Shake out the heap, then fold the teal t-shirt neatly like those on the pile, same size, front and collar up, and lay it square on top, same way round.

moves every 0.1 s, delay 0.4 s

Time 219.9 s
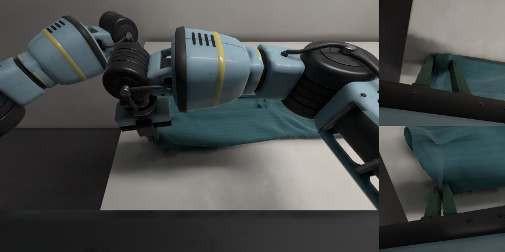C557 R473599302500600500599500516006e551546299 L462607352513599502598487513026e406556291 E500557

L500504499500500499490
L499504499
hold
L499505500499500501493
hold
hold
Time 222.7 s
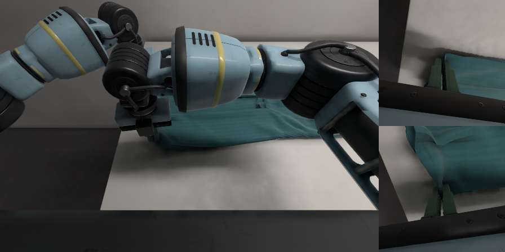C557 R473599302500600500599500516006e551546299 L464602352514599502598486513005e407553292 E500557

R503489501500501499500 L504488501500501502500
R506478501500502499500 L507477502500501503500
R507473501500502500500 L509472501499501504500
R507474502500502500500 L509473501499501504500
R507474502500502500500 L510473502499501504500
R507474501500503500500 L511473502499501504500
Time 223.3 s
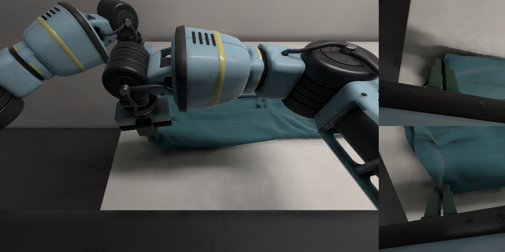C557 R474598302500600500599500516006e551545299 L465598352513599501598487513005e408552292 E500557

R509475502 L513473502500502504500
R510475502500502500500 L514474502500502503500
R511474502500503500500 L515475502500502502500
R511474501 L516474503500502502500
R511475502500502499500e510479498 L516474503501502502500
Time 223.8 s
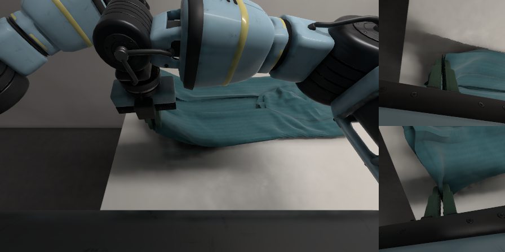C557 R478583302500600500599500511006e554537299 L470583353506600500599494511005e417542296 E500557

R511476502500502500500 L515476502501502502500
R506485501500502500500e507482497 L509486501500502502500
R502495500 L504495500500501501500
hold
L499500501
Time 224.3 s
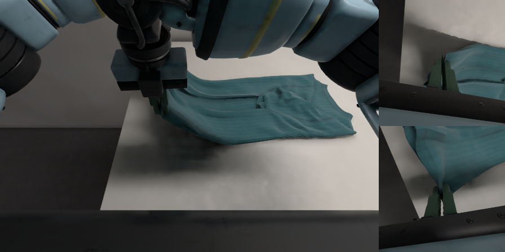C557 R483571303500600500600500508006e559529299 L477570354502600500600498508005e428533297 E500557

hold
hold
hold
B500499500
B500496500
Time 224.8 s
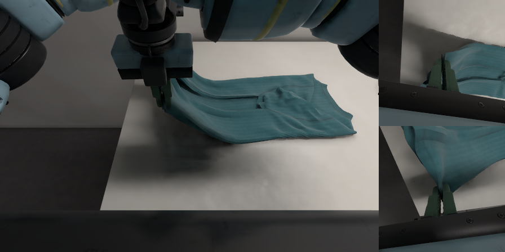C557 R485565304500600500600500506006e561524298 L480565355500600500600500506005e432530297 E500557

B500493500
B501491500
B501488500
B501485500
B501483500
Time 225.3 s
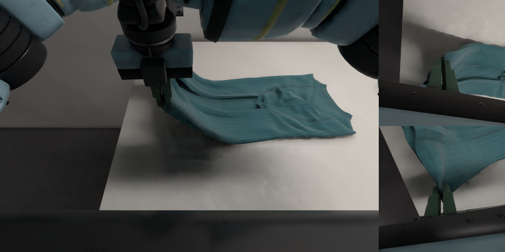C557 R485565304501600500600499506006e561524298 L480565355500600500600500506005e432530297 E500557

B501480500
B501478500
B502476500
B502474500
B502471500
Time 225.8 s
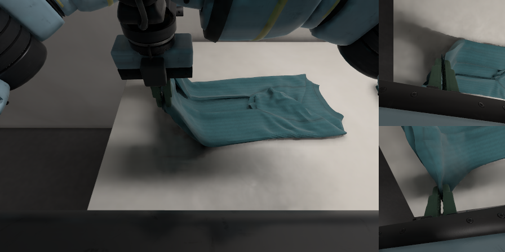C557 R485565304500600500600500506006e560524298 L480565355500600500600500506005e431530297 E500557

B502469500
B502467500
B502466500
B502465500
B502464499
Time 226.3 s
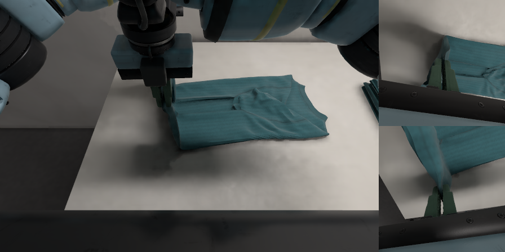C557 R485565304501600500600499506006e559524298 L480565355500600500600500506005e431530297 E500557

B502462499
B503461500
B503461500
B503461500
B502460500
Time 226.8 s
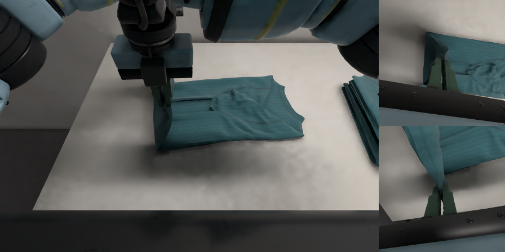C557 R485565304500600500600500506006e561524298 L480565355500600500600500506005e432530297 E500557

B502460500
B503460500
B503460500
B503461500
B502462500
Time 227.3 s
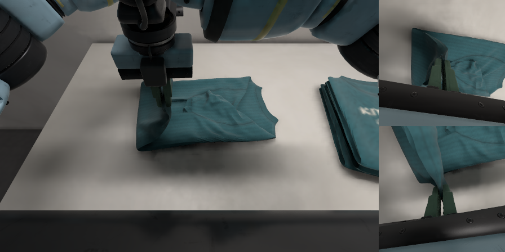C557 R485565304500600500600500506006e561524298 L480565355500600500600500506005e432530297 E500557

B502462500
B502463500
B502465500
B502466500
B502468500
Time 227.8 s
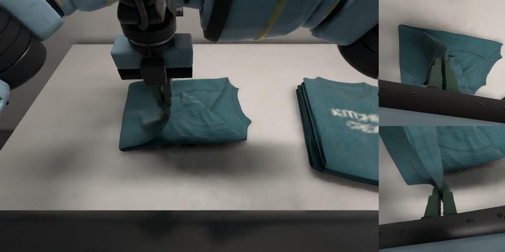C557 R485565304500600500600500506006e559524298 L480565355500600500600500506005e430530297 E500557

B502470499
B502472499
B502473500
B502475500
B501478500
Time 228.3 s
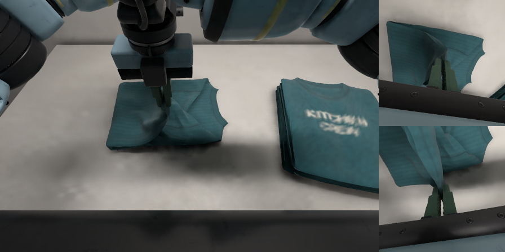C557 R485565304500600500600500506006e561524298 L480565355500600500600500506005e432530297 E500557

B501481500
B501483500
B501486500
B501488500
B501491500
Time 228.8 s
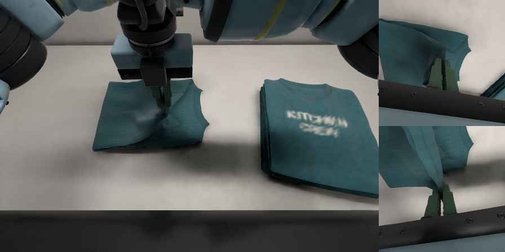C557 R485565304500600500600500506006e560524298 L480565355500600500600500506005e431530297 E500557

B500494500
B500497500
hold
hold
hold
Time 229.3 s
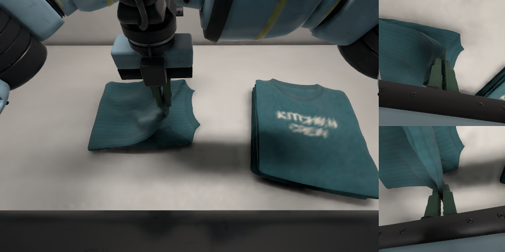C557 R485565304500600500600500506006e561524298 L480565355500600500600500506005e432530297 E500557

E490500
E465497
E434493
E413490
E412490
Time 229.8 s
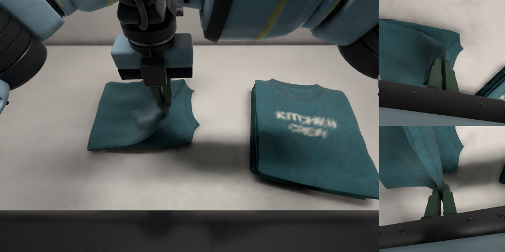C557 R485565304500600500600500506006e561524298 L480565355500600500600500506005e432530297 E500557

E434493
hold
hold
hold
hold
